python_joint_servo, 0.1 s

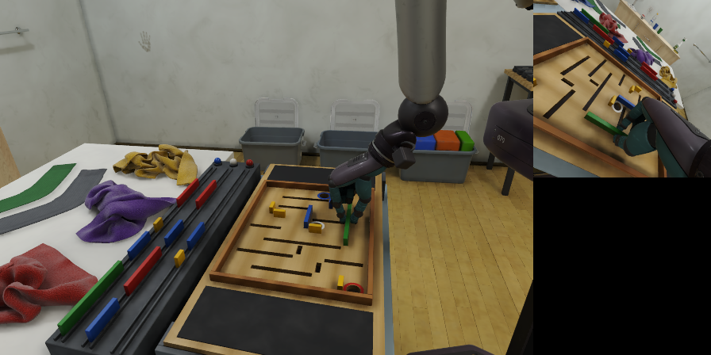R joints 25 49 -3 139 -5 -45 3, 359 -130 80, -1 1 -100, 92 -40 -1, 0, tips 15 36 125, 17 55 126, 7 44 67, -10 42 60, -21 40 55. Torso joints 770. Base. Camera 561 451 481, -7 -89 -45, -99 11 -6
arm.servo_j([0.434, 0.857, -0.048, 2.428, -0.094, -0.780, 0.046])
arm.gripper.move(0.000)
arm.move_thumb(0.015, 0.036, 0.125)
arm.move_index(0.017, 0.055, 0.126)
arm.move_middle(0.007, 0.044, 0.067)
arm.move_ring(-0.010, 0.042, 0.060)
arm.move_little(-0.021, 0.040, 0.055)
torso.move(0.770)
base.move(0.000, 0.000, 0.000)

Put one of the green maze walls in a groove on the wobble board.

arm.servo_j([0.435, 0.852, -0.048, 2.430, -0.095, -0.776, 0.046])
arm.move_thumb(0.016, 0.035, 0.125)
arm.move_ring(-0.010, 0.041, 0.060)
